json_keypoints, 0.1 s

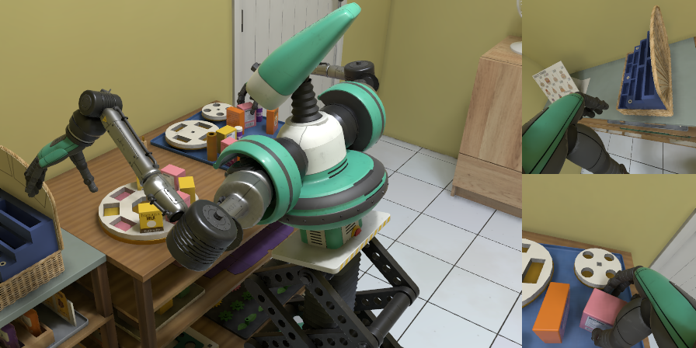R 645 -488 839, 10 33 -94, 95 -31 0, 57, tips 15 11 124, 24 83 126, 6 83 125, -10 40 66, -22 39 59. L 360 490 1087, -1 0 -100, -81 -59 1, 96, tips 15 12 123, 21 -106 124, 4 -106 125, -13 -107 122, -28 -104 102. Base. Camera -585 1079 1753, 51 -69 -52, -80 -60 2
{"right": {"points": [632.4, -527.5, 951.3, 608.3, -476.4, 838.7, 681.2, -500.3, 838.4], "thumb": [15.1, 11.1, 124.4], "index": [24.1, 82.7, 125.6], "middle": [6.2, 82.8, 125.4], "ring": [-9.6, 40.0, 65.9], "little": [-21.6, 39.0, 59.1]}, "left": {"points": [360.9, 489.9, 1207.4, 312.6, 456.1, 1087.9, 406.6, 524.1, 1086.9], "thumb": [15.1, 12.0, 123.1], "index": [21.1, -105.7, 124.2], "middle": [4.0, -106.2, 125.3], "ring": [-12.5, -106.9, 121.5], "little": [-28.1, -104.4, 102.2]}, "base": [0.0, 0.0, 0.000]}

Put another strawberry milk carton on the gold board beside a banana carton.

{"right": {"points": [632.3, -527.4, 950.0, 608.7, -476.4, 837.3, 680.8, -500.2, 837.1], "thumb": [15.1, 12.5, 124.4], "index": [24.1, 81.3, 125.6], "middle": [6.2, 81.4, 125.4], "ring": [-9.6, 40.0, 65.7], "little": [-21.4, 39.0, 58.7]}, "left": {"points": [360.7, 490.1, 1207.5, 312.4, 456.3, 1087.9, 406.4, 524.3, 1087.0]}, "base": [0.2, 0.0, 0.000]}
